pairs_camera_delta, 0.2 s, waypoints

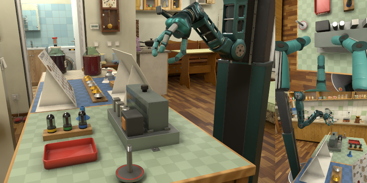R 86 -129 815, -50 85 -18, 17 30 94, 51, tips 0 -34 153, 29 17 153, -29 17 153. Base. Camera 1215, -2 -97 -25

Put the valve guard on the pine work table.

position x=+0 y=+0 z=+0 grip=+1 thumb thumb_x=+0 thumb_y=+0 thumb_z=+0 index index_x=+0 index_y=+0 index_z=+0 middle middle_x=+0 middle_y=+0 middle_z=+0 | base forward=+13 left=+0 turn_left=-4.5
